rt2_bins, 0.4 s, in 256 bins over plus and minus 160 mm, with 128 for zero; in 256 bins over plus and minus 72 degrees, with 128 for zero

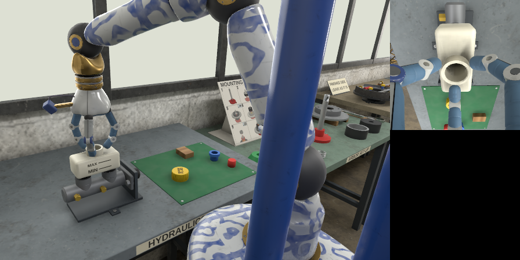R 394 329 994, 1 0 -100, 96 -27 1, 44, tips 0 -29 145, 27 15 145, -27 15 146. Camera -314 388 1315, 84 -39 -37, -40 -91 5

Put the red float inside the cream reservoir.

0 134 72 142 139 107 141 158 128 126 128 129 129 128 127 129 128
